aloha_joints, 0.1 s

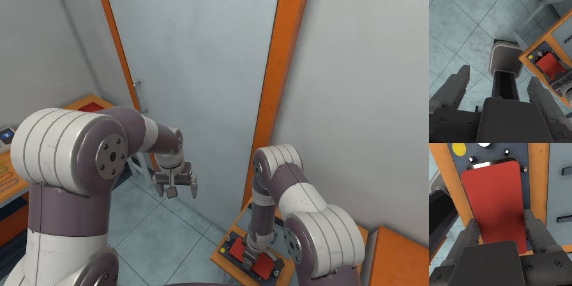R joints -15 46 36 111 0 -12 -42, 307 -122 48, 0 0 -100, 84 -54 0, 72. L joints -9 7 20 110 0 43 9, 390 138 326, 0 0 -100, 0 -100 0, 94. Torso joints 874. Base. Camera 25 4 900, 72 4 -69, 5 -100 0
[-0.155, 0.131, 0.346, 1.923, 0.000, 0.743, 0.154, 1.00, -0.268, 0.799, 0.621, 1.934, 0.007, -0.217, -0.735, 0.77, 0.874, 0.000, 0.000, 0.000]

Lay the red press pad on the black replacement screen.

[-0.154, 0.131, 0.346, 1.923, 0.000, 0.743, 0.154, 1.00, -0.273, 0.803, 0.617, 1.927, 0.008, -0.211, -0.731, 0.68, 0.874, 0.000, 0.000, 0.000]
